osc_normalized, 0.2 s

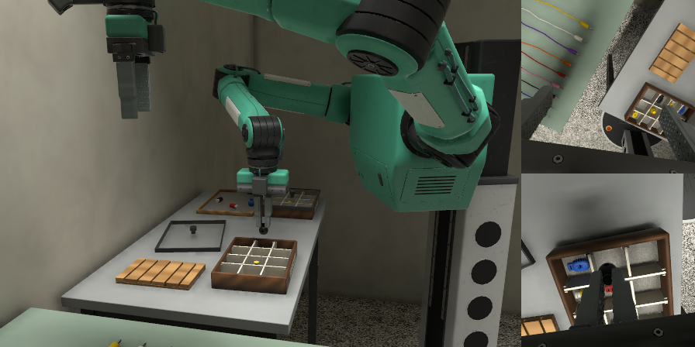R 407 52 86, 0 -1 -100, -95 31 0, 9. L 622 343 374, 0 0 -100, 0 -100 0, 110. Camera 507 1000 419, -10 -97 -22, -99 10 -1

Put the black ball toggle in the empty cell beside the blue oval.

[-0.004, 0.038, -0.050, 0.000, 0.012, 0.031, 1.00, -0.001, 0.003, 0.000, 0.000, 0.000, 0.000, -1.00]
